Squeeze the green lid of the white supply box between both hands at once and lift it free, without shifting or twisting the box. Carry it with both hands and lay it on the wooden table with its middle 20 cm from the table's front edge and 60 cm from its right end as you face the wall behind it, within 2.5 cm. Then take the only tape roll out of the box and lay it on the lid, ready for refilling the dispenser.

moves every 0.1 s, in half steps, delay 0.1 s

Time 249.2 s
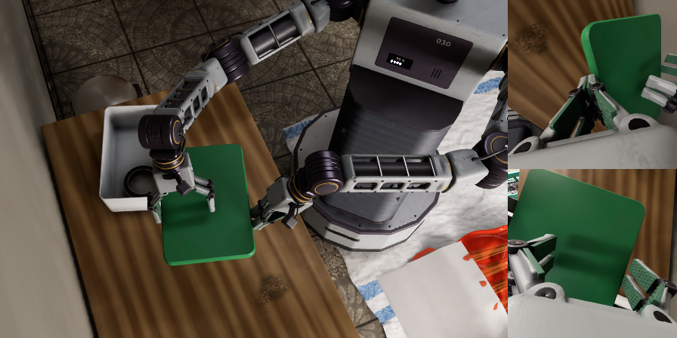C560 R477792382520592466403514481112e500780490 L520795381451587493414451489000e650755407

R592526425 L566524437505498482500
R589538429 L563538440502500492500
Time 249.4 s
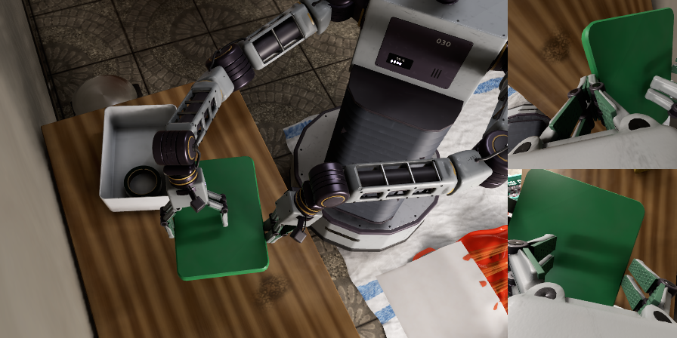C560 R486796373520592466403514481112e503780484 L529799371460591494410459487000e652755406

R583552433498498497500 L559552445
R569572448 L545572459501500502500
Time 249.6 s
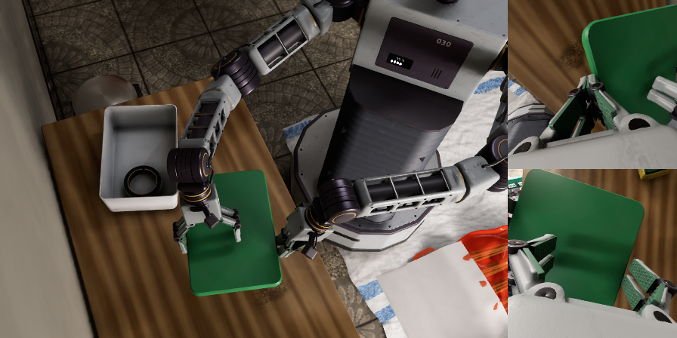C560 R493802366520592466403514481112e507782480 L536805365461592494409460487000e657757404

R549586466 L526586475
R530592484499498496500e533528477 L507590493
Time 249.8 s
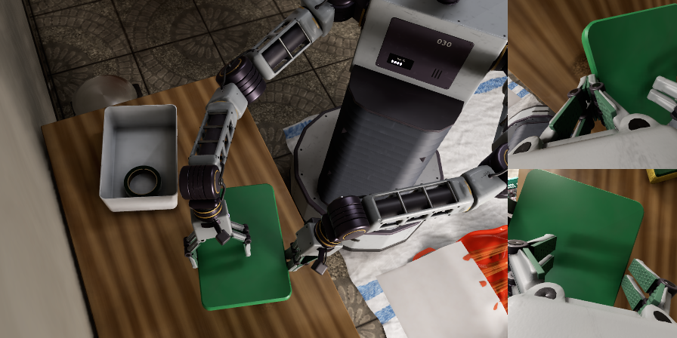C560 R495810363520592466403514481112e509785479 L538813362461592495409460487000e659762403

R520584494e532528483 L498584504
R516572499 L496570508
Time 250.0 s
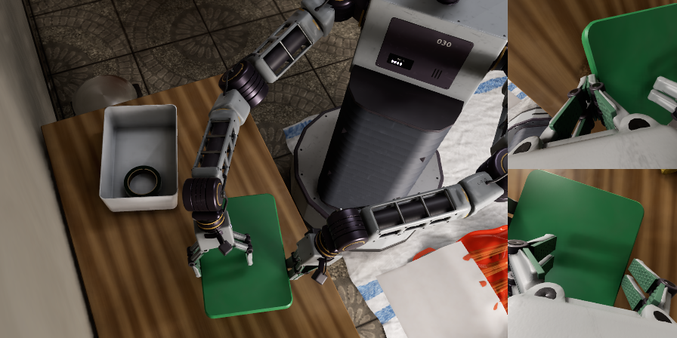C560 R496819362521592466403515480112e511789479 L539822362461592495409461487000e659766403

R517558500 L496558508
R517544500 L496542508
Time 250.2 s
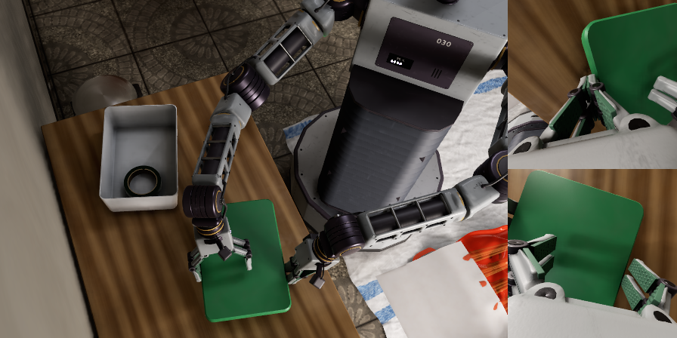C560 R496826362521592466403515480112e512791480 L539829362461592494409461487000e659769403

R514532500 L494530509
R516522501 L494520509
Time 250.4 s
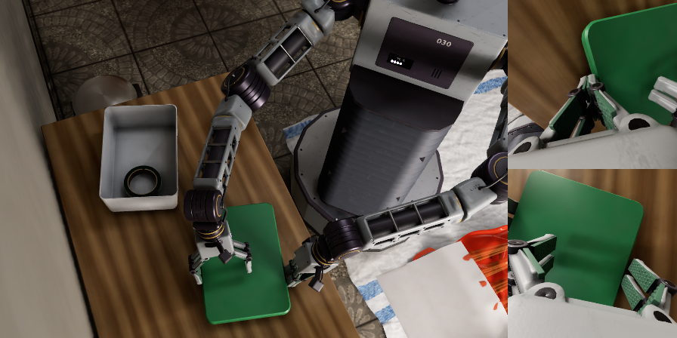C560 R496829362521592466403515480112e512793480 L539832362461592494409460487000e659771404

R514514500 L494514509
R514506500
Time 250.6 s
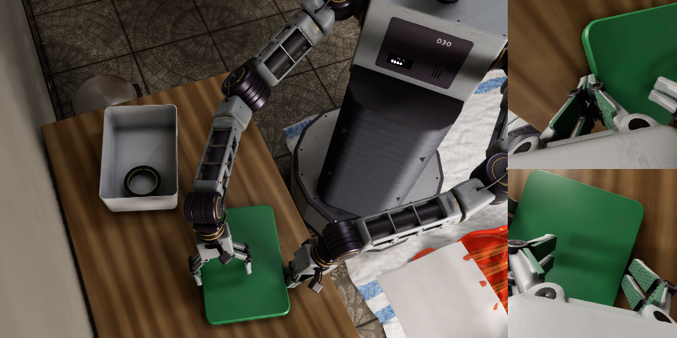C560 R496831362521592466403515480112e512793480 L539834362461592494409460487000e659772404

hold
hold
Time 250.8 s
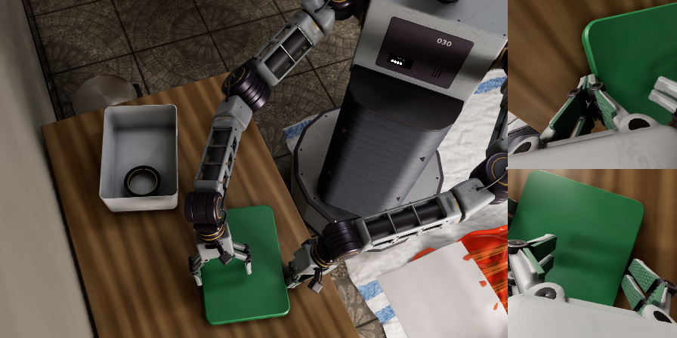C560 R496831362520592466403514480112e512793480 L539834362461592494409460487000e658772404

R503504498 L507500510
R491500497 L518500512
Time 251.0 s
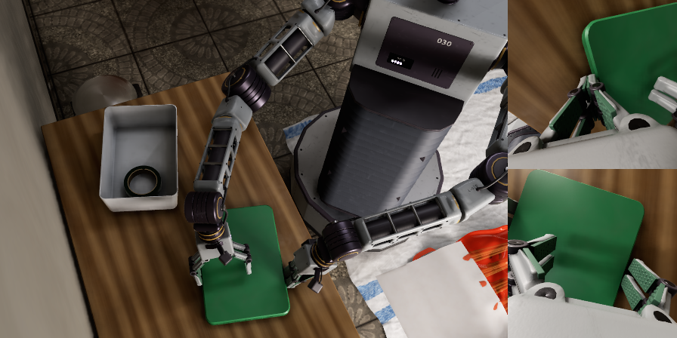C560 R496831362521592466403515480112e513793480 L539834362460592495409460487000e659772404

R482478498 L526492506
R479454505499502498500 L529482504
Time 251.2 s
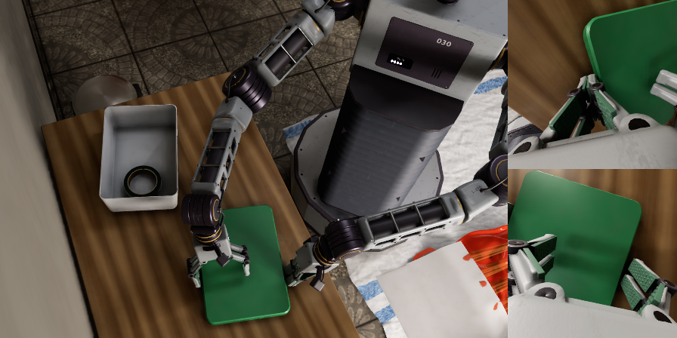C560 R493828361522591466403516480112e513791478 L542833363460591495410459487000e663772402

R478444520498514501500 L523466506498500501500
R473446538499526503500 L521456505497500499500
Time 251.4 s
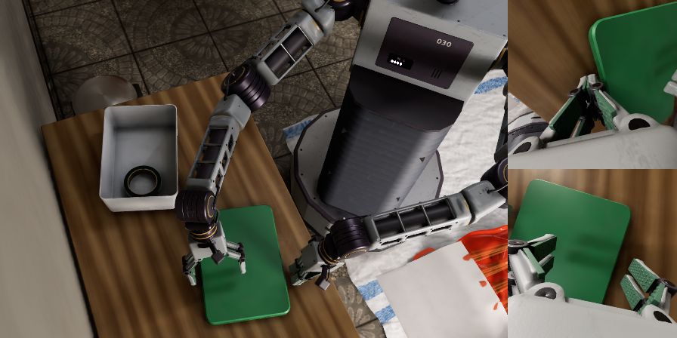C560 R491824363520591465403516484112e511790480 L543830363459591494410459487000e666770401

R468452549502532503500 L525452507496498498500
R466454553502536503500 L532452512493496497510
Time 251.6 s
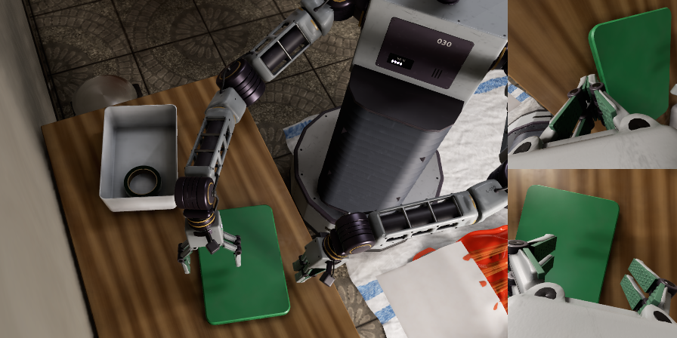C560 R487818368515592463401514496112e507790485 L546825364460591492409460487000e669767400

R466458557502538503500 L541454513491496497506
R466458557502538503500 L544460518492496496516
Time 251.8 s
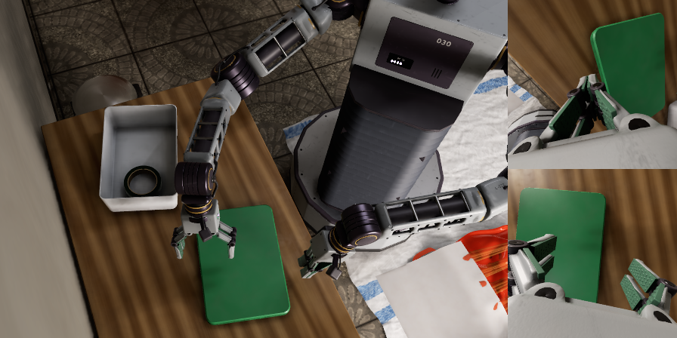C560 R483814374508592462401513510112e503791491 L549820365461591488409460487006e674764398

R466458557502536503500e486498522 L539470517493496497500
R465462558502536503500 L531480513494498499527
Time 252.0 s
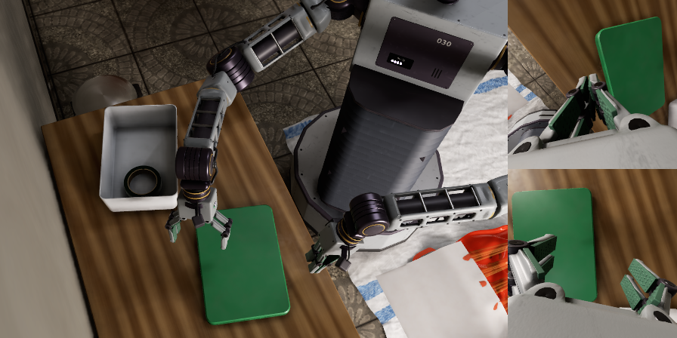C560 R479809380501592462404511524112e500791496 L554816367462591485409460487014e678762398

R463466559502538503500 L527484511496498498500
R461468560502538503500 L527484511496498498514
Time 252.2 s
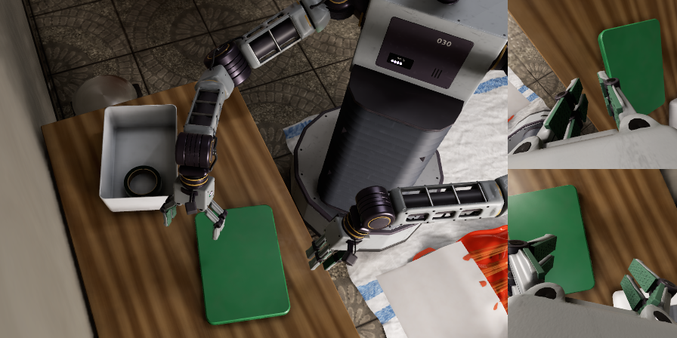C560 R475805386494593463408510538112e498791501 L556814368463591483409461487029e681760397

R461470563502536503500 L528482512496498498500
R460476566503536505500 L528482512496498498519
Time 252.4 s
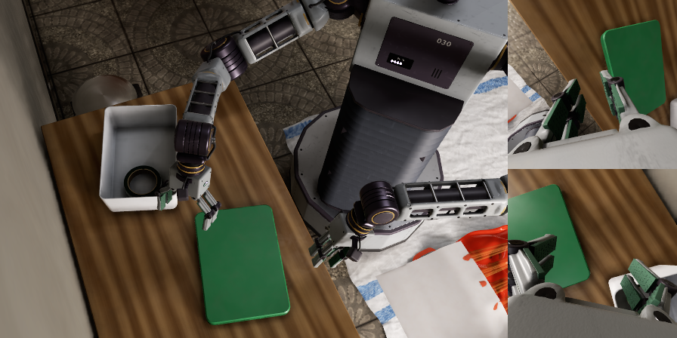C560 R470802393488593464414508551112e496790505 L559812369464591481409461487043e684759397

R460480566503538505500 L528482512496498498500
R459484564502538503500 L528482512496498498518
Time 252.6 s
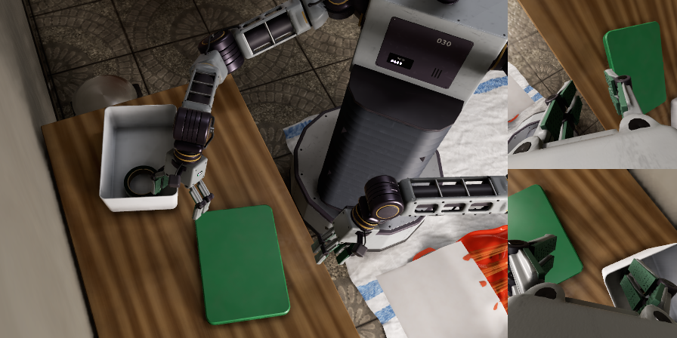C560 R466799400481593468422506563112e494789510 L562810370465591480409462487057e686758397

R459488564502536503500 L528482512496498498500
R459490567504536502500 L527482511496498498518
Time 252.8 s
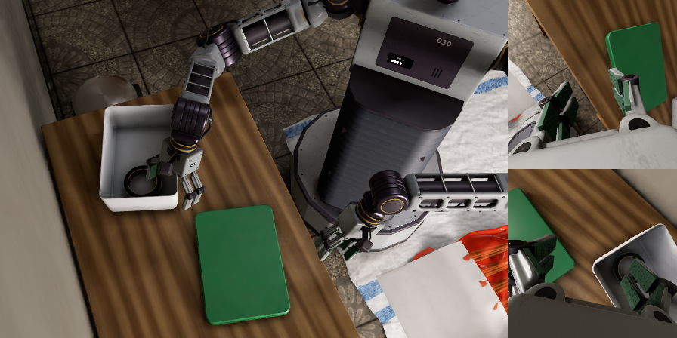C560 R460798409475593472434505575112e492788515 L565808372466591478408462487072e689756397

R459492567502538503500 L528484512496498498500
R457496568502538503500e496500519 L528484512496498498518
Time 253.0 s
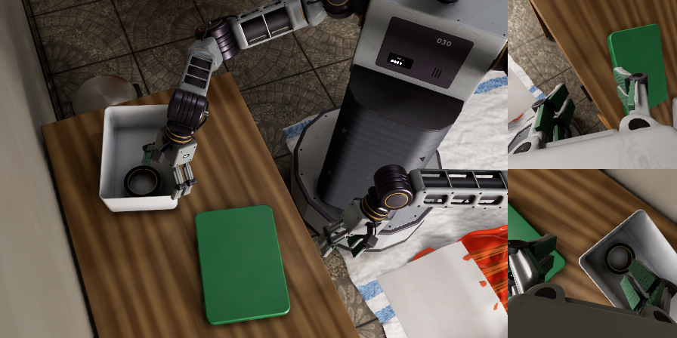C560 R455797416470592477446503584112e491787519 L568806373466591476408463487085e691755397

R456498567503538505500 L528484512494498499500
R457500568503536505500 L527484511494498499515
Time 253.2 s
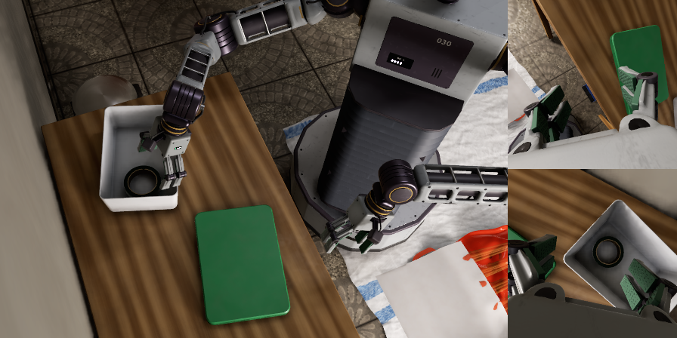C560 R451797422467592481455502589112e490787523 L570804374467591474408463487095e694754397

R457500568502530503500 L524486510496498498500
R457500568501522502500 L520488508499498498510
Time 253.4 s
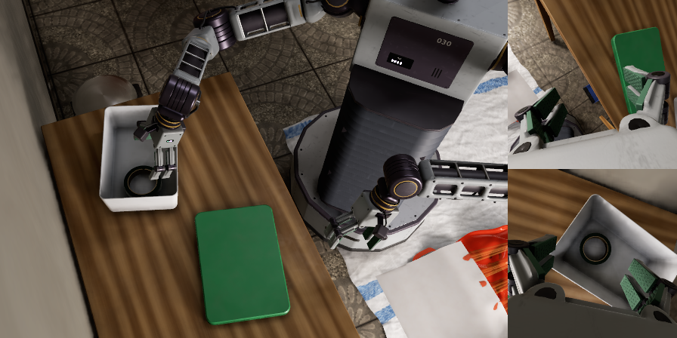C560 R445797431463592487468501595112e489785528 L573802375468590472408463487107e696753397

R463502562501512502500 L516490506499498498500
R472502548 L512494504
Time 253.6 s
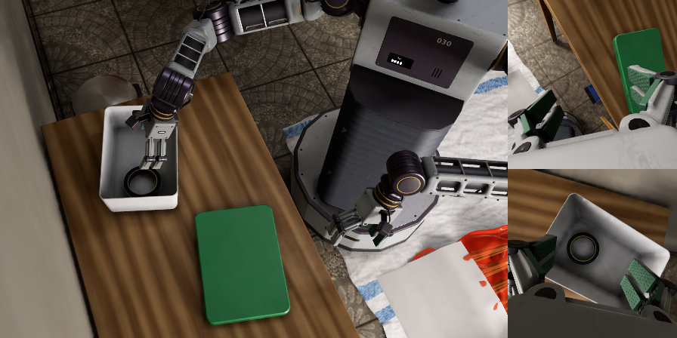C560 R441797437462592488471500596112e489783534 L574801376468590471408463486112e697752397

R483500531500502500500 L509496506497500499500
R492500517 L508498504
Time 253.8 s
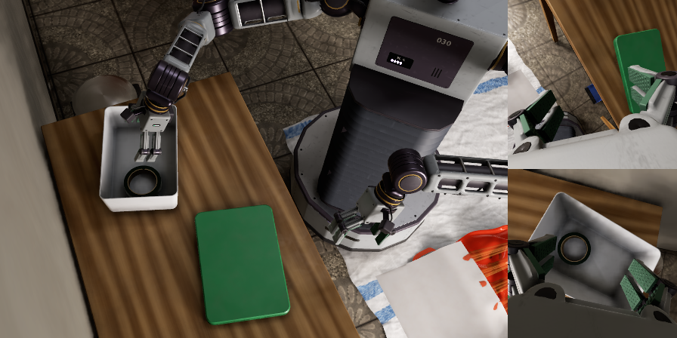C560 R439797439462592488471501596112e488782537 L574801376468590471408463486112e697751397

hold
R502500503
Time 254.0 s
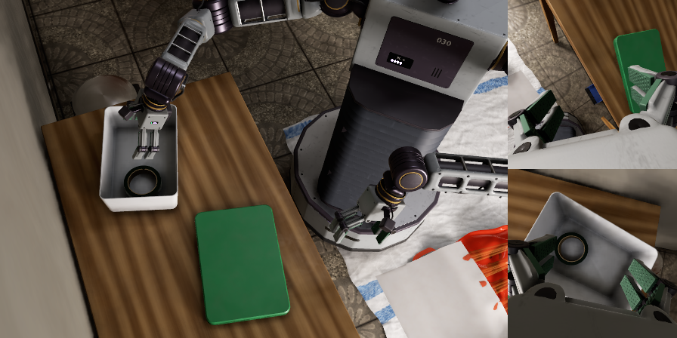C560 R439797440462592488472501596112e488782538 L575800376468590471408463487112e698751397

hold
hold
hold
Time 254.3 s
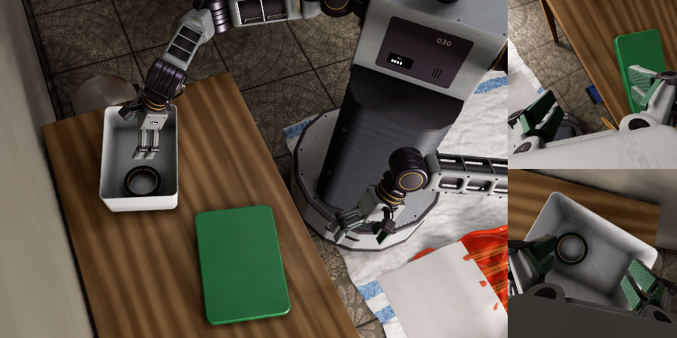C560 R439797440462592488472500596112e488782538 L575800376469590471408464487112e698751397

hold
R506500505 L507502503
hold
R503500505500500500500
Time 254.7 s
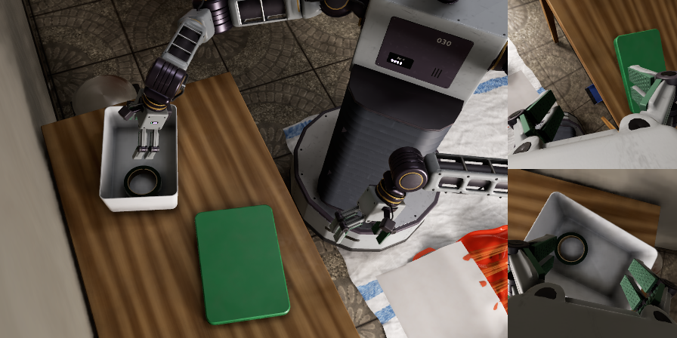C560 R439797440462592488472500596112e488782538 L575801376469590471408464487112e698751397

hold
hold
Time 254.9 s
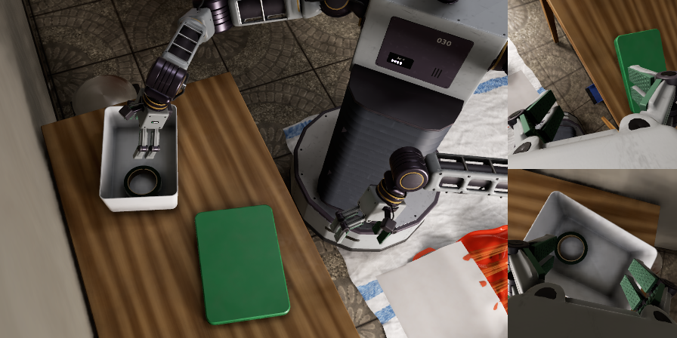C560 R439797440462592489471500596112e488782538 L575801376469590471408463487112e698751397

R501510497500494500489
R495520493498486501471
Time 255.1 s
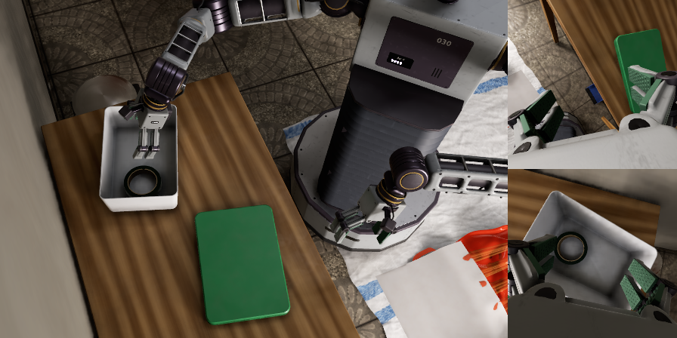C560 R439797440462592488471500596112e488782538 L575801376469590471408464487112e698751397

R492530491499480503500
R490534490499476503464
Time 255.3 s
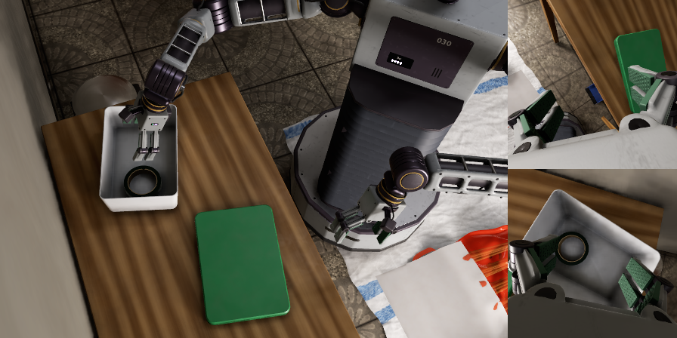C560 R438800439463592486465500594091e488782539 L575801376469590471408463487112e698751397

R492538488498474501500
R490540490498472501480
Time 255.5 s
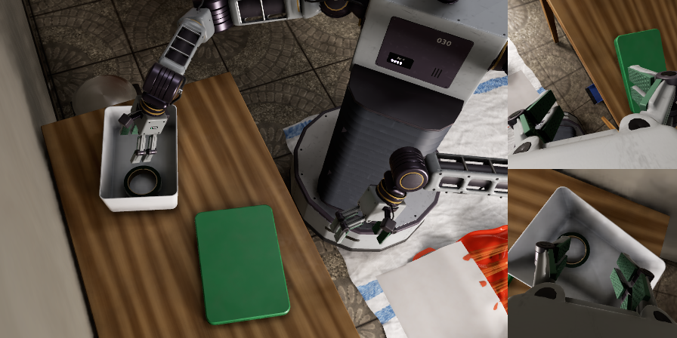C560 R437804437464591482456500590066e489782541 L575801376469590471408464487112e698751397

R492538491498474504500
R493538493498476504500
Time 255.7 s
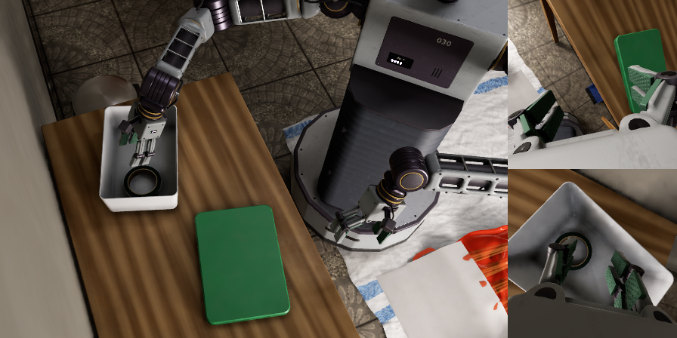C560 R435809435465591478447500585053e489783542 L575801376469590471408463487112e698751397

R495536496498482501500
R499532498
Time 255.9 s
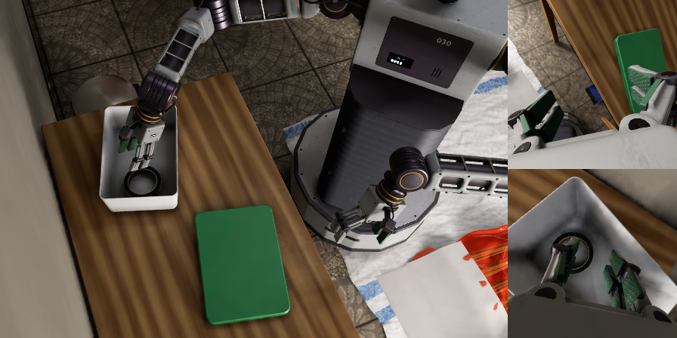C560 R434813434466591475440500580054e489783543 L575801376469590471408463487112e698751397

R501522502500496500500
R501510502e506526474
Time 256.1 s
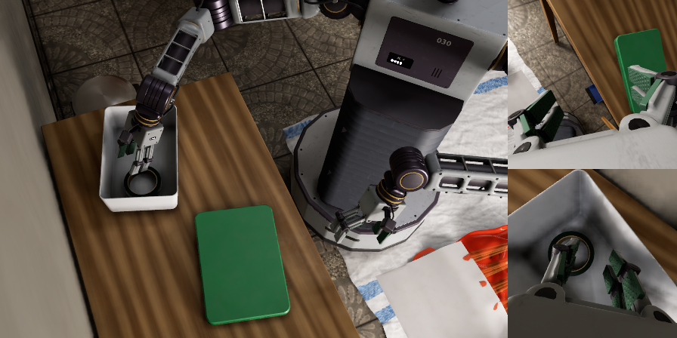C560 R434817434467591474437500578054e489784543 L575801376469590471408464487112e698751397

R502502503
hold
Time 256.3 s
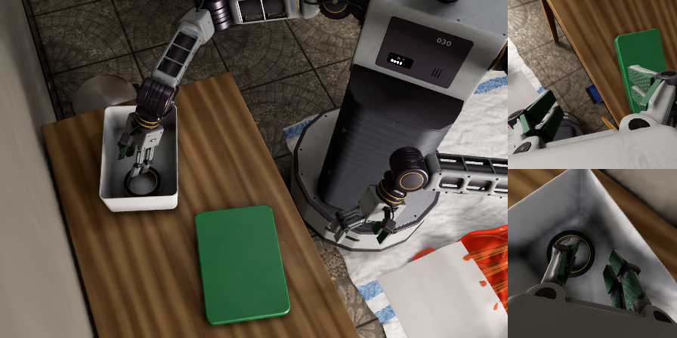C560 R434817434467591474437500578054e490785543 L575800376469590471408463487112e698751397

hold
hold
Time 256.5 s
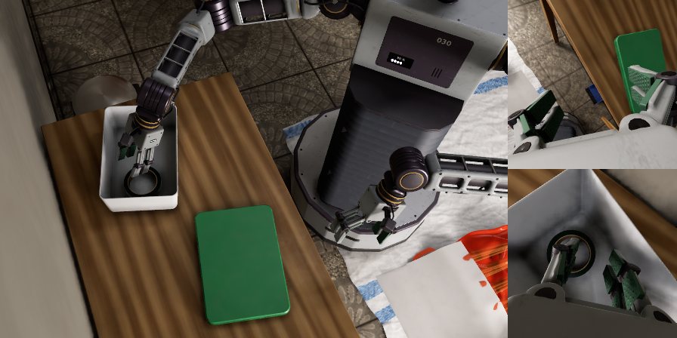C560 R434817434467591474437500578054e490785543 L575801376469590471408464487112e698751397

hold
R499512503498500501500
R499528503
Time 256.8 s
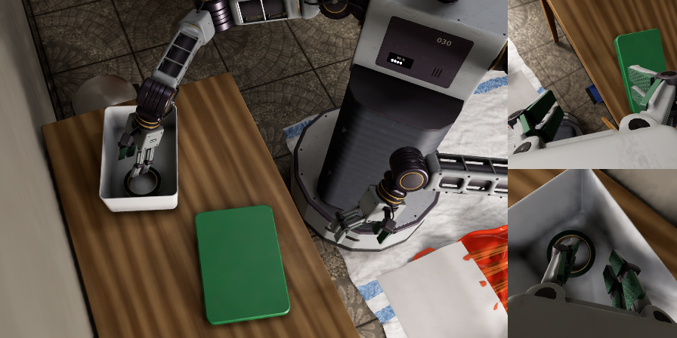C560 R434818434467591474437500578054e490785543 L575801376469590471408463487112e698751397

R499536503
R502536503
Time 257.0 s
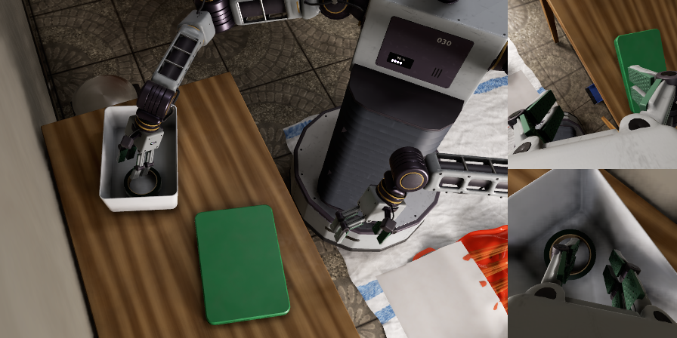C560 R433822433467591473437500578054e490786544 L575801376469590471408464487112e698751397

R502530503
R502522503
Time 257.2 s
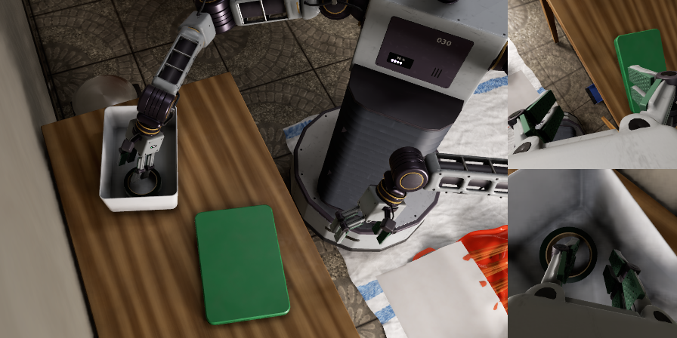C560 R433826433467591473437500578054e490787544 L575801376469590471408464487112e698751397

R503512505498502501500
R503504505
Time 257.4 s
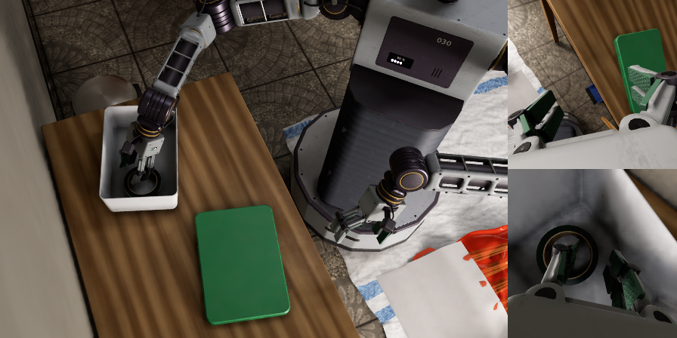C560 R433827433467591473438500578054e490787544 L575801376469590471408464487112e698751397

hold
R502498503500500500462
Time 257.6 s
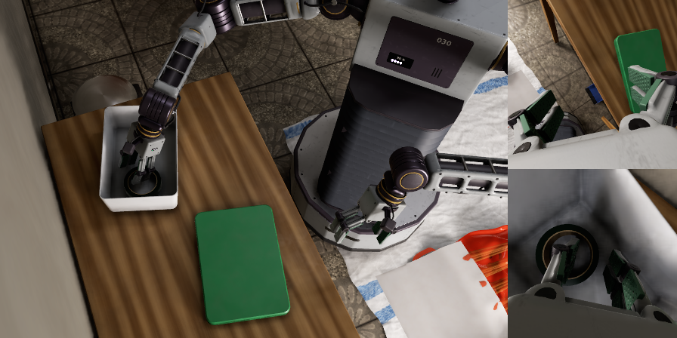C560 R433827434467590473438500578054e490787544 L575801376469590471408463487112e698751397

hold
hold
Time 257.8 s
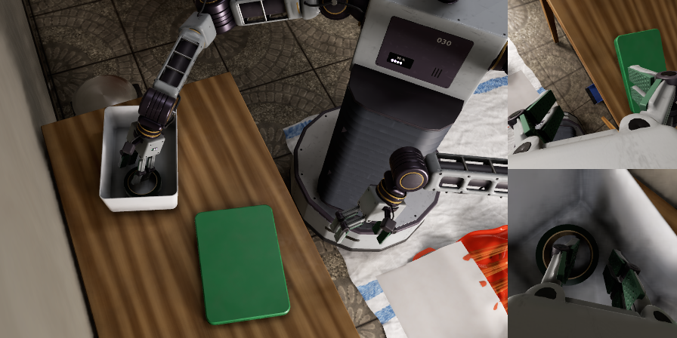C560 R433827433467591473438500578033e490787544 L575801376469590471408464487112e698751397

R501500504
hold
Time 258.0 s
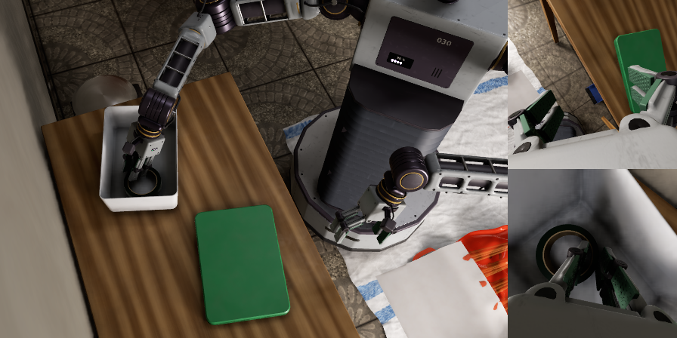C560 R433827433467590473438500578017e490787544 L575801376469590471408464487112e698751397

R502500503500500500497
R502500503
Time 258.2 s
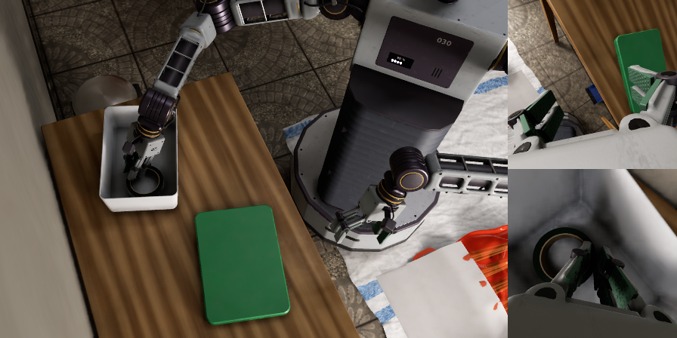C560 R433827433467590473437500578016e490787544 L575801376469590471408463487112e698751397

hold
R501496504498500501496
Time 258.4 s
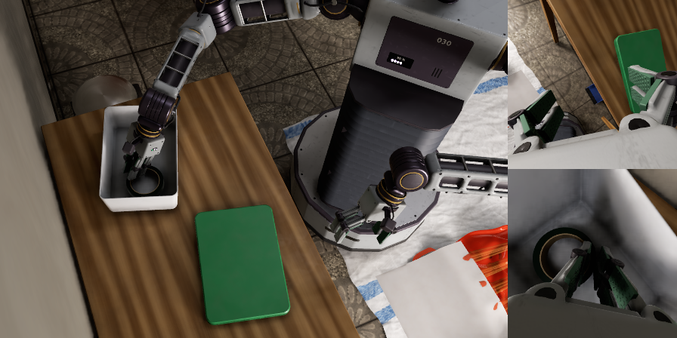C560 R433827433467591473437500578016e490787544 L575801376469590471408464487112e698751397

R501482504498500501509
R503462505
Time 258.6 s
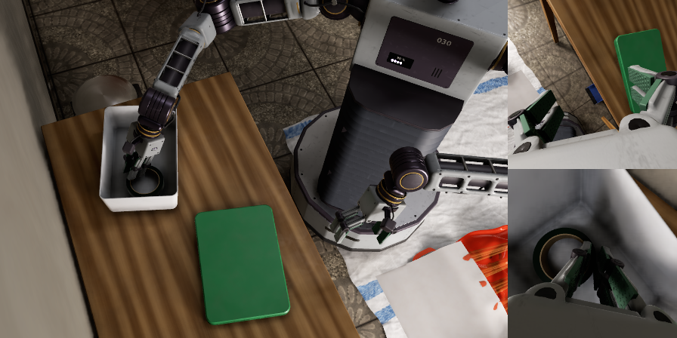C560 R433825433467590473437500578015e490786545 L575801376469590471408464487112e698751397

R503442505
R502428506 L506500501
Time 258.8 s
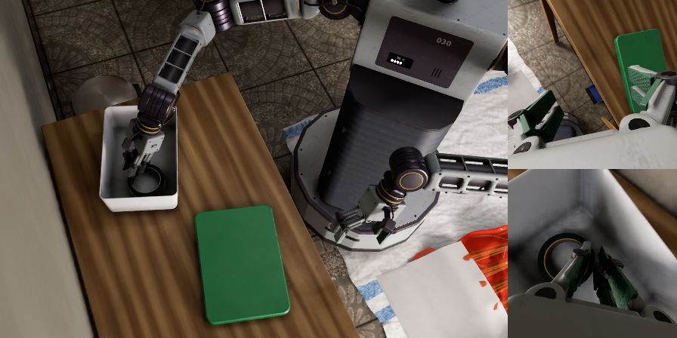C560 R433820434467590473437500578015e490785544 L575801376469590471408464487112e698751397

R501418504
R502430503
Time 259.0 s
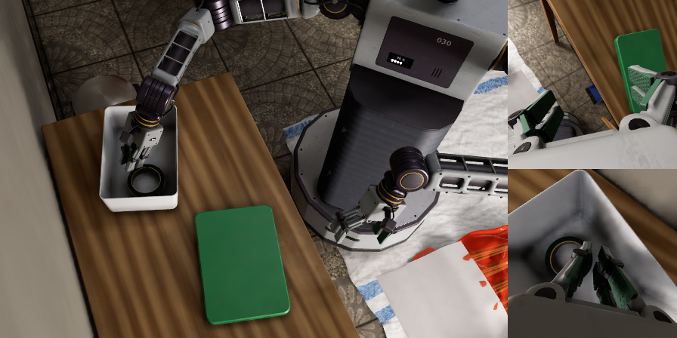C560 R433811434467590473437500578015e489783543 L575800376469590471408463487112e698751397

R502464503
hold
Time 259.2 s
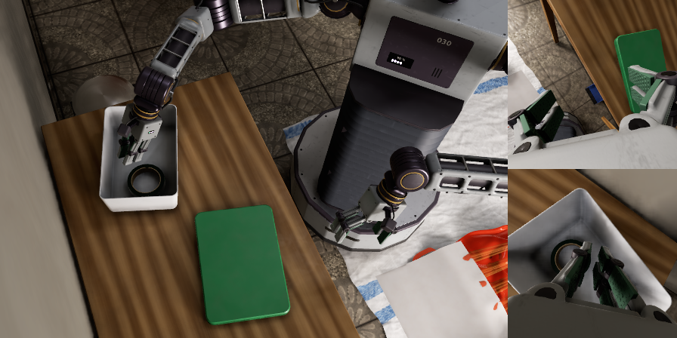C560 R433806434467590473437500578015e489782542 L575800376468590471408463487112e698751397

hold
hold
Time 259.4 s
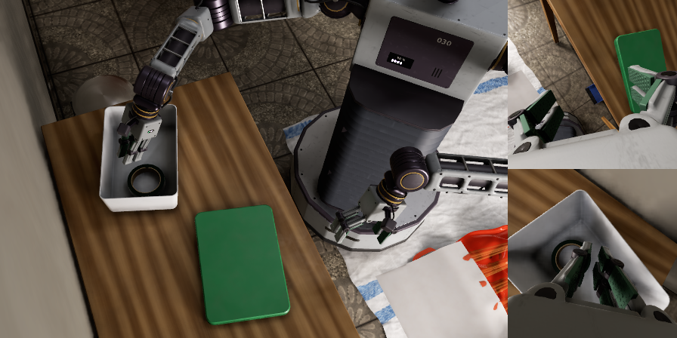C560 R433807434467590473437500578015e489782542 L575800376469590471408464487112e698751397

R509510506502500499514 L504500502
R512520506503500498533
